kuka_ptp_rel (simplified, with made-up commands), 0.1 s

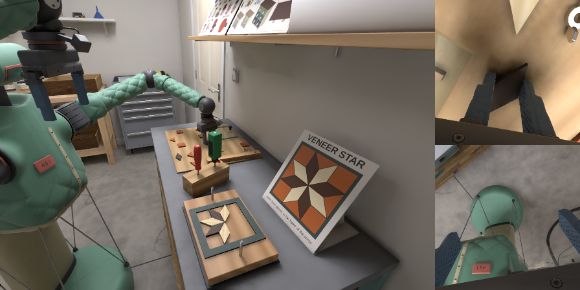R joints 136 55 -86 126 -43 106 -101, 429 -203 411, 0 0 -100, 0 -100 0, 110. L joints 118 64 -121 111 98 -80 -6, 706 406 26, 0 0 -100, -76 -65 0, 28. Torso joints 524. Camera 783 -667 553, -2 89 -45, 100 2 0

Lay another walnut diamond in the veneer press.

L: PTP_REL {A1 0.28, A2 -0.79, A3 0.75, A4 -0.48, A5 0.79, A6 -0.73, A7 0.25}
L: GRIP(1.0)
